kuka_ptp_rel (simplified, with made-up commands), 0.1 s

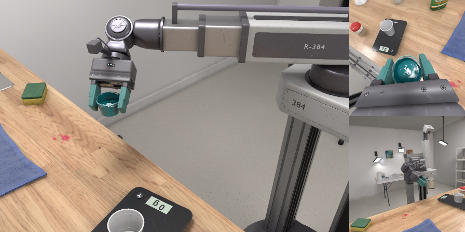R joints 48 76 66 52 -86 93, 528 -313 181, 62 48 -62, 61 -79 0, 56. Torso joints 714. Camera 888 278 621, -57 -59 -57, -72 69 0

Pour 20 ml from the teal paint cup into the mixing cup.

PTP_REL {A1 -2.23, A2 0.0, A3 0.1, A4 -0.08, A5 0.10, A6 0.10}
GRIP(54.0)
